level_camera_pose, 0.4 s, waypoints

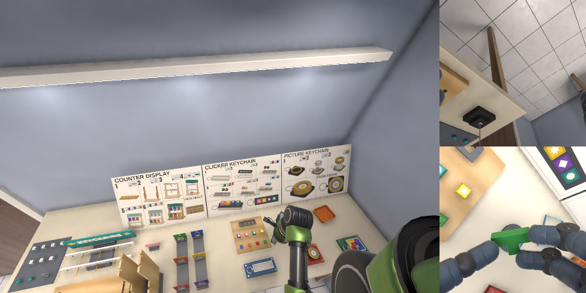R 267 820 331, 13 85 52, 47 -51 72, 18, tips 0 -20 129, 12 21 131, -12 9 130. L -582 775 -125, -33 94 -5, -49 -22 -84, 126, tips 0 75 145, 12 -74 147, -12 -74 147. Base. Camera 1751, 0 69 72, 100 0 0
R567705333513585552547449572018t500500500i500500500m500500500 L354694219467594495451478416126t500500500i500500500m500500500 B500500500

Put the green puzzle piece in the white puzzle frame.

R608707328525585547516449584004t500502499i500497498
